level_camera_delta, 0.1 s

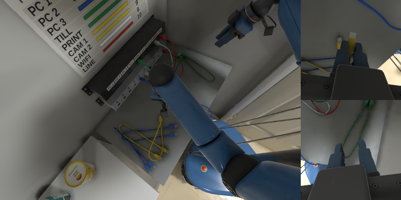R 239 448 475, -46 87 15, 29 0 96, 28. L -3 552 247, 3 100 6, 98 -2 -19, 13. Base. Camera 1464, -11 90 43, 99 13 0

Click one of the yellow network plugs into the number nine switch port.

R500500500 L528481512504471514487 B500500500
